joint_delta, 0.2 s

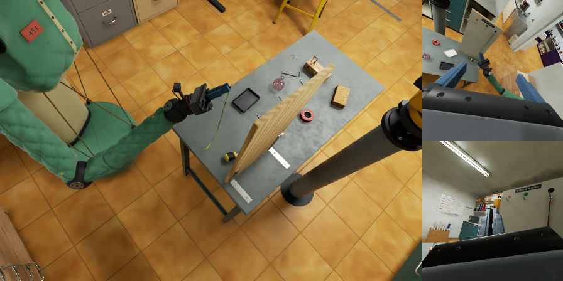R joints 20 15 -30 116 -78 -16 -115, 782 -29 350, 75 29 60, 6 -92 38, 5. L joints 76 53 -17 125 -77 87 43, 565 243 713, 48 -71 -52, -61 -69 38, 110. Torso joints 650. Camera 810 -513 1022, -4 40 -92, 96 26 7

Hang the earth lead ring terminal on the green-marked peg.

R522462505483512431430495 L501500500500500500500500
